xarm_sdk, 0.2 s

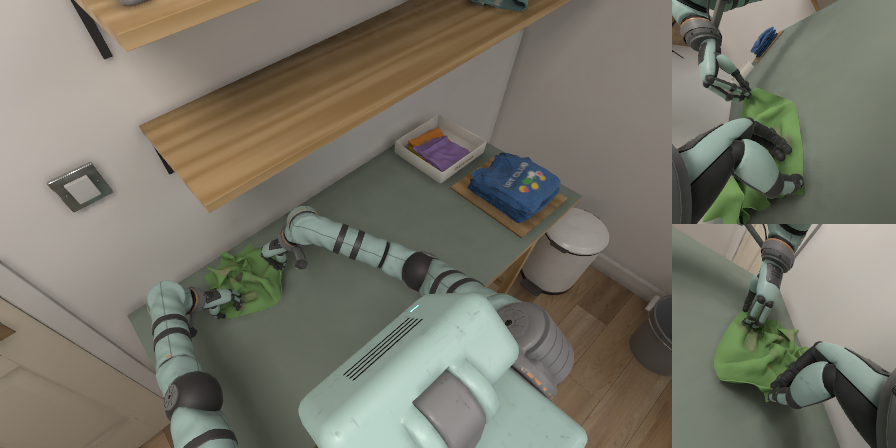R 632 -81 847, 0 0 -100, 73 68 0, 0, tips 12 30 105, 16 40 105, 4 41 105. L 634 84 793, 0 -2 -100, -2 100 -2, 28, tips 11 -19 104, 18 -60 105, 4 -59 105. Base. Camera 63 92 1720, 52 -34 -78, -62 -78 -7
right.set_servo_cartesian([632.1, -81.2, 847.5, 180.0, -0.1, 133.0])
right.set_gripper_position(0)
right.move_thumb(11.7, 30.1, 105.5)
right.move_index(16.4, 39.9, 104.6)
right.move_middle(4.0, 41.0, 105.4)
left.set_servo_cartesian([633.9, 83.6, 792.7, -178.7, 0.2, -178.9])
left.set_gripper_position(293)
left.move_thumb(11.2, -19.2, 104.0)
left.move_index(17.7, -59.7, 105.4)
left.move_middle(3.6, -59.4, 104.9)
base.move(0.0, 0.0, 0.0)

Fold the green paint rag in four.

right.set_servo_cartesian([632.8, -81.3, 847.0, 180.0, -0.2, 133.0])
right.move_thumb(14.3, 47.4, 99.5)
right.move_index(16.5, 30.8, 100.4)
right.move_middle(4.2, 36.7, 103.3)
left.set_servo_cartesian([633.8, 84.0, 789.5, -178.7, -0.1, -178.9])
left.set_gripper_position(295)
left.move_thumb(13.3, -19.3, 105.0)
left.move_index(17.7, -60.5, 106.2)
left.move_middle(3.6, -59.5, 104.9)
base.move(0.0, 0.2, 0.0)
